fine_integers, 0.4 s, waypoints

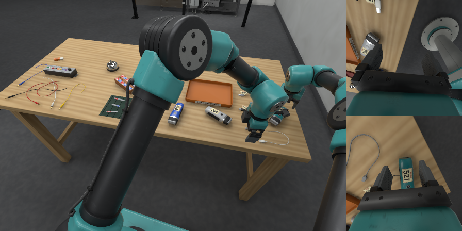R 832 -337 76, 20 -20 -96, -37 -92 12, 64. L 546 -142 143, 11 1 -99, -98 -17 -11, 94. Camera 44 23 718, 63 19 -76, 29 -96 0
83201,-33735,7636,29045,-5442,3487,6400,54589,-14215,14331,-23407,19659,-1201,9400

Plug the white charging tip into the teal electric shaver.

80537,-32553,6338,26377,-5405,9188,6400,54595,-14206,14335,-23412,19652,-1207,9400
